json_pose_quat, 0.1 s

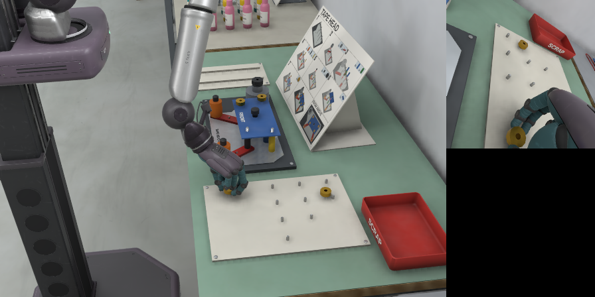R 422 -172 20, 0 0 -100, 90 -44 0, 19, tips 15 29 124, 24 63 126, 6 63 125, -10 40 63, -21 39 57. Base. Camera 330 -1174 845, 7 82 -57, 99 -11 -3
{"arm": {"position": [0.422, -0.172, 0.020], "rotation": [0.001, 0.849, 0.529, -0.003], "gripper": 0.019, "thumb": [0.015, 0.029, 0.124], "index": [0.024, 0.063, 0.126], "middle": [0.006, 0.063, 0.125], "ring": [-0.010, 0.040, 0.063], "little": [-0.021, 0.039, 0.057]}, "base": [0.000, 0.000, 0.000]}

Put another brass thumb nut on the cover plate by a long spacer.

{"arm": {"position": [0.434, -0.160, 0.045], "rotation": [0.002, 0.807, 0.591, -0.001], "gripper": 0.004, "thumb": [0.017, 0.043, 0.120], "index": [0.023, 0.054, 0.123], "middle": [0.006, 0.057, 0.123], "ring": [-0.010, 0.040, 0.060], "little": [-0.020, 0.039, 0.055]}}
